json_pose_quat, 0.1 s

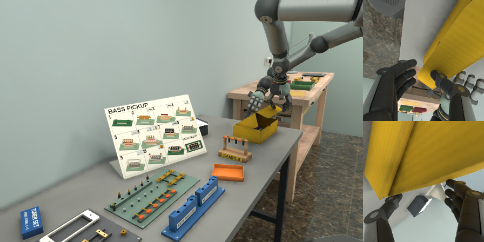R 623 -124 104, 7 81 -59, -50 53 68, 92, tips 0 -55 145, 23 55 147, 0 54 147, -23 54 146. L 456 -91 167, 7 -38 -92, 96 28 -4, 30, tips 0 24 145, 23 -23 146, 0 -23 147, -23 -23 147. Base. Camera 112 1217 516, 57 -76 -31, -81 -59 -4
{"right": {"position": [0.623, -0.124, 0.104], "rotation": [0.146, -0.215, 0.864, 0.432], "gripper": 0.092, "thumb": [0.000, -0.055, 0.145], "index": [0.023, 0.055, 0.147], "middle": [0.000, 0.054, 0.147], "ring": [-0.023, 0.054, 0.146]}, "left": {"position": [0.456, -0.091, 0.167], "rotation": [0.146, 0.585, 0.786, -0.133], "gripper": 0.030, "thumb": [0.000, 0.024, 0.145], "index": [0.023, -0.023, 0.146], "middle": [0.000, -0.023, 0.147], "ring": [-0.023, -0.023, 0.147]}, "base": [0.000, 0.000, 0.000]}

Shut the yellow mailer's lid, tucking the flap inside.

{"right": {"position": [0.622, -0.124, 0.103], "rotation": [0.147, -0.217, 0.865, 0.429], "thumb": [0.000, -0.056, 0.145], "index": [0.023, 0.049, 0.147]}, "left": {"position": [0.455, -0.095, 0.165], "rotation": [0.155, 0.591, 0.782, -0.126], "thumb": [0.000, 0.024, 0.144]}}
